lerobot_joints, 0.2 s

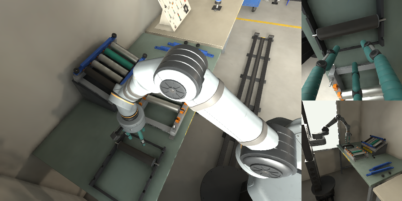R joints -40 37 45 95 -13 47 51, 583 120 110, 0 0 -100, 87 50 0, 64. Torso joints 865. Base. Camera 329 341 799, 35 -49 -80, -88 -47 -10
{"j1.pos": -40.1, "j2.pos": 37.2, "j3.pos": 44.9, "j4.pos": 95.2, "j5.pos": -12.6, "j6.pos": 46.6, "j7.pos": 51.2, "grip.pos": 50, "t1.pos": 865.3, "forward.pos": 0.0, "left.pos": 0.0, "turn_left.pos": 0.0}

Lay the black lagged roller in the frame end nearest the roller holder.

{"j1.pos": -42.7, "j2.pos": 34.4, "j3.pos": 47.9, "j4.pos": 92.0, "j5.pos": -12.2, "j6.pos": 46.8, "j7.pos": 56.2, "grip.pos": 50, "t1.pos": 865.3, "forward.pos": 0.0, "left.pos": -0.1, "turn_left.pos": 0.0}
